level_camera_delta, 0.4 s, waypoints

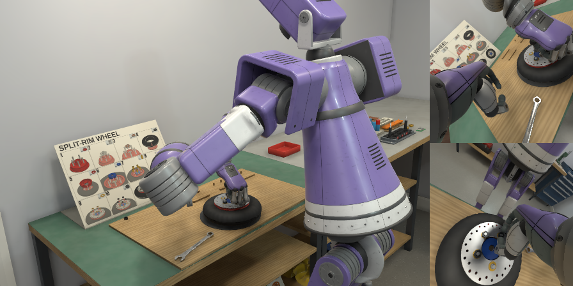R 39 642 1321, -7 99 13, 60 14 -79, 6, tips 17 32 107, 18 63 108, 6 43 74, -10 40 66. L -110 587 1217, 0 100 0, 24 0 -97, 9, tips 17 -30 106, 18 -64 108, 6 -43 74, -10 -40 66. Base. Camera 709, -1 31 95, 100 5 0

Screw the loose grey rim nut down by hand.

R500500500500507501494t500505499i500495500m500500499r500500499 L500500500500500500501t501500500i501500500m500500500r500500500 B500501499
